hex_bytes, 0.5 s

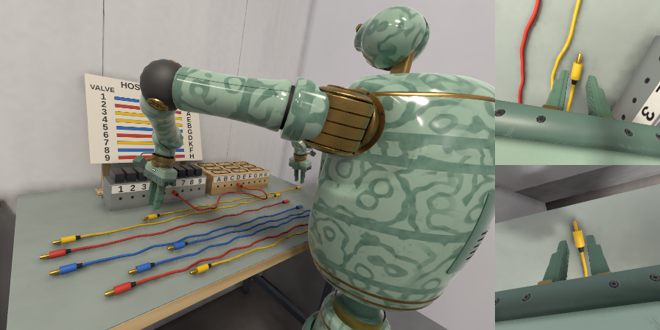R 329 325 1229, 20 96 18, 66 0 -75, 27. L -246 324 696, -11 99 -11, -75 -1 67, 27. Base. Camera 378, 3 23 97, 99 -15 0

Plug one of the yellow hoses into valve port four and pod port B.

78C8149D4800800800C1F7B08019DB80581D7D4C1A800800800
